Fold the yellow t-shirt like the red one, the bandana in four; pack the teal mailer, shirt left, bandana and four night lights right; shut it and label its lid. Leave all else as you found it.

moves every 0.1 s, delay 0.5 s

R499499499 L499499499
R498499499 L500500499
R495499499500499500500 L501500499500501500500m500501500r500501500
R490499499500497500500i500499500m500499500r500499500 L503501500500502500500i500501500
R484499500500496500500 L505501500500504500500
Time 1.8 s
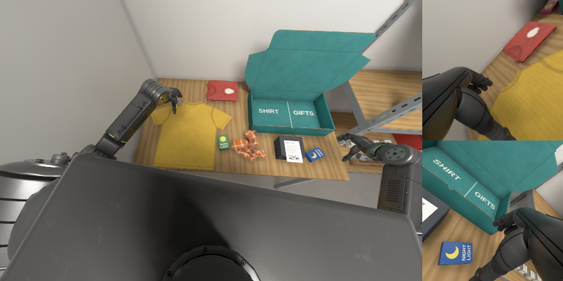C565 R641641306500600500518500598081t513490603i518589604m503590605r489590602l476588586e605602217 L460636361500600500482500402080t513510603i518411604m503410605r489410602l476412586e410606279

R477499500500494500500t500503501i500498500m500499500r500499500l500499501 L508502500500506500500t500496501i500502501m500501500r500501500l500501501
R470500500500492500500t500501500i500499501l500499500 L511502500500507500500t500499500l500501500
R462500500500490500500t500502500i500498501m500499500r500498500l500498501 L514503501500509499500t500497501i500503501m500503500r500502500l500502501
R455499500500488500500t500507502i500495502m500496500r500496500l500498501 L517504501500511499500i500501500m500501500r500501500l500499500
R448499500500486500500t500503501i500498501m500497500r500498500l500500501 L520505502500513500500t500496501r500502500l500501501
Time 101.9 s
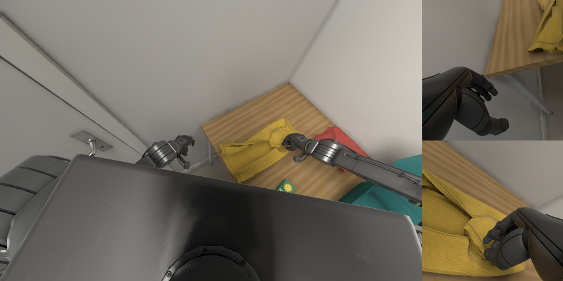C565 R588652313500600500482500598005t510531602i519549607m503548605r490548602l477550592e628567238 L475650308500600500459500409039t513487604i518435606m503435606r489434602l477433592e408610239

R468494502t501499501i499502499m500502500r500502500e496508515
R462494502497500500500t501498500i499503499m500504500r500503500l500503500
R457494503497500500500t501498500r500503500
R454495503497499500500t500497500i500504500m500504500r500504500l500503500
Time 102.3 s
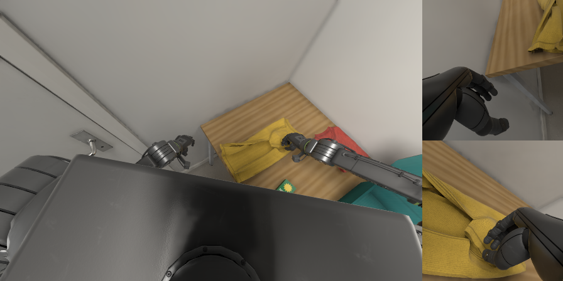C565 R586651313500600500482500598007t511529603i519549606m503548605r490549602l477551592e627567238 L475650309500600500459500409039t513487604i518435606m503435606r489434602l477433592e408610239

R453496504497499499500
R453497504497500499500t500496500i500504500m500503500r500504500l500504500
R453497505497500499500
R453499505497500500500m500502500e479522532
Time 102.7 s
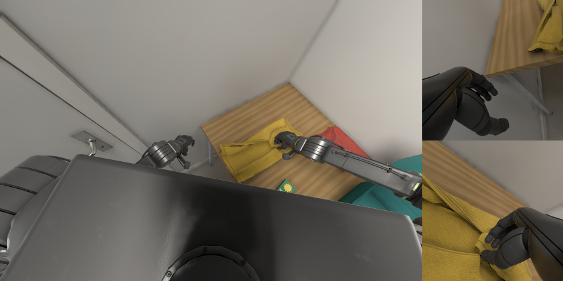C565 R576650313501600497482503598012t512527604i518551605m503552605r490552602l477554592e626569243 L475651309500600500459500409039t513487604i518435606m503435606r489434602l477433592e408610239

R453500505497500500500
R453502505497501499500t500499500i500501500m500501500r500501500l500501500
R453504506496501499500m500501500
R454506506497501499500t500499500i500501500m500501500r500501500
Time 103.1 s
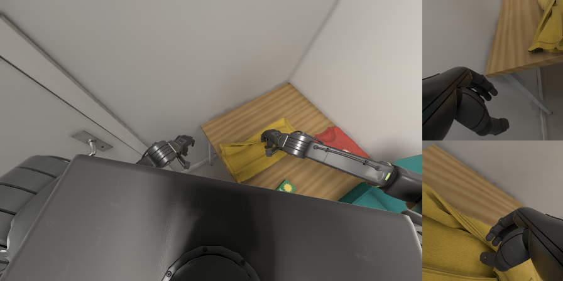C565 R561649315502600494482507598020t512523604i518556605m503556605r490556602l477558592e622577251 L475651308500600500459500409039t513487604i518435606m503435606r489434602l477433592e408610239

R454508507497501500500
R455510507497502500500t500499500i500501500m500501500r500501500l500501500e464519526
R458511507497502500500e464516525
R463511506t500499500
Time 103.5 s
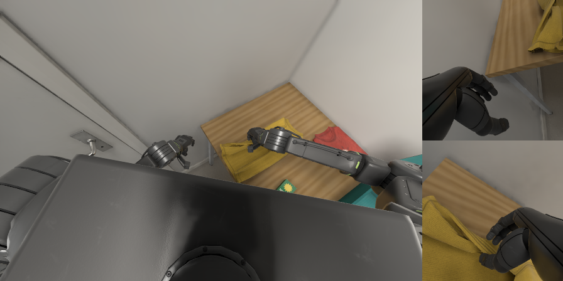C565 R547648316502600490482510598022t512522604i518557605m503557605r490558602l477559592e614584261 L475650308500600500459500409039t513487604i518435606m503435606r489434602l477433592e408610239

R469509505498501500500
R477507503
R484505502499500500500
R491503501
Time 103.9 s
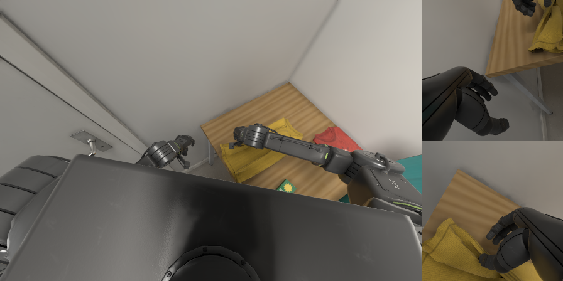C565 R530652319503599486484515598025t512521604i518558605m503558605r490559602l477560592e603592271 L475650308500600500459500409039t513487604i518435606m503435606r489434602l477433592e408610239

hold
hold
hold
hold
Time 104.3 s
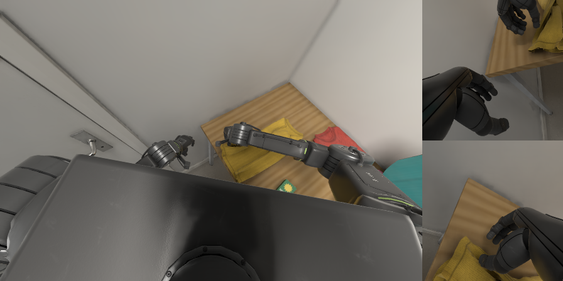C565 R521655321503599483485517597026t512520604i518558605m503559605r490559602l477560592e593596277 L475650308500600500459500409039t513487604i518435606m503435606r489434602l477433592e408610238

hold
hold
R501500499
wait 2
R501501499
R501503499
R501507498
R501511498
R501513498
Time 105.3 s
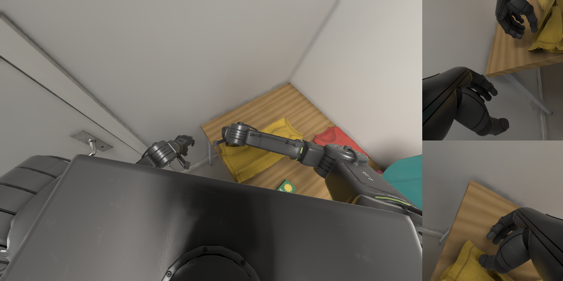C565 R519656321503598483485517597026t512520604i518558605m503559605r490559602l477560592e591597277 L475650308500600500459500409039t513487604i518435606m503435606r489434602l477433592e408610238

R501514498
R502514497
R502513497
R501511498
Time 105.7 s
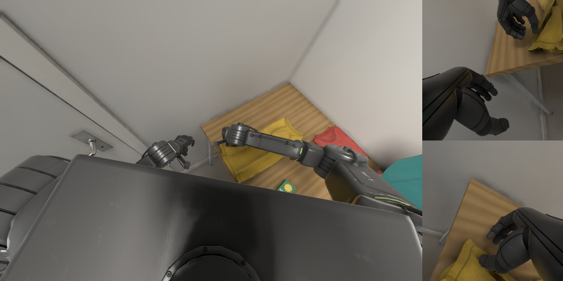C565 R519657321503598483485518597026t512520604i518558605m503559605r490559602l477560592e591597277 L475650308500600500459500409039t513487604i518435606m503435606r489434602l477433592e408610238

R501508499
R501504499500501500500
hold
hold
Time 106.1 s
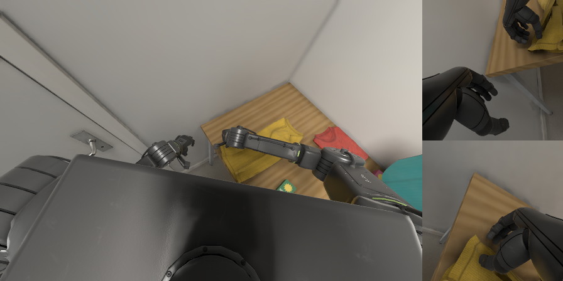C565 R519662321503598483485518597026t512520604i518558605m503559605r490559602l477560592e590599276 L475650308500600500459500409039t513487604i518435606m503435606r489434602l477433592e408610238

R500500498t501501500i500499500m500498500r500498500l500499500
Rt501504500m500499500r500495500l500495500
R500500498t501510498i500496499m500498499r500495500
Rt501514497i500493499m500496499r500496500l500496500
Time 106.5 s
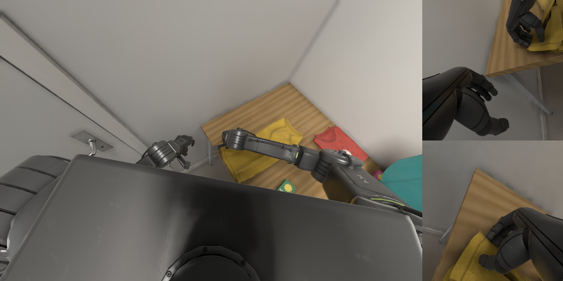C565 R519665321503598483485517597026t512520604i518558605m503559605r490559602l477560592e590600275 L475650308500600500459500409039t513487604i518435606m503435606r489434602l477433592e408610238

Rr500497500l500497500
Rt501508498i500495499m500496500r500497500
R500500498i500496499m500497499r500497500l500497500
Rt500504499m500497499r500497500l500497500
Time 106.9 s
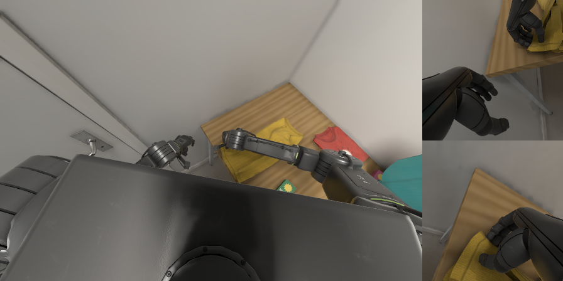C565 R520665320503598483486518597022t513523604i518557605m503557605r490556602l476557592e590600275 L475650308500600500459500409039t513487604i518435606m503435606r489434602l477433592e408610238

R500500497i500497500
Rm500498500r500498500l501498500
R501500497t500504499i500496499m500498500r500498500l501498500
Rm500497500r500498500l500498500
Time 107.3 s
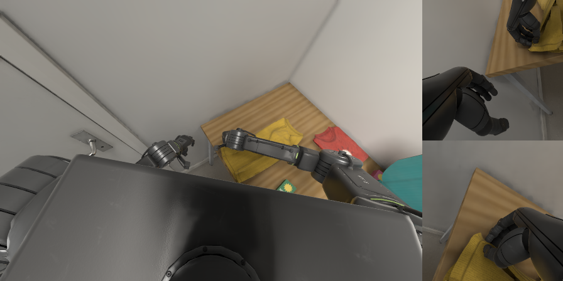C565 R520665320503598483486518597003t514536601i518550604m503553604r490552602l476554592e590600275 L475650308500600500459500409039t513487604i518435606m503435606r489434602l477433592e408610238

Rl500498500
R500500498t500505498i499495499r500498500
R500500498m500497500l500499500
R500500497t500506498l500499500
